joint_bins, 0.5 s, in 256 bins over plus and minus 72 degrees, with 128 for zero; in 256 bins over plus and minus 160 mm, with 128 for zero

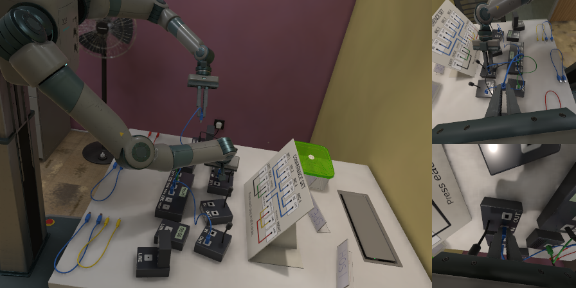R joints 43 5 -46 55 -118 65 123, 691 56 64, 8 57 -82, -99 14 1, 11. L joints 79 55 -100 100 108 -46 -52, 592 216 246, 6 -57 -82, -99 -10 0, 11. Torso joints 822. Base. Camera 506 -1199 949, 10 86 -51, 99 -3 15

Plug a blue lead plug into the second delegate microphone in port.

128 128 128 130 128 129 129 47 128 128 128 129 128 128 129 1 128 128 128 128
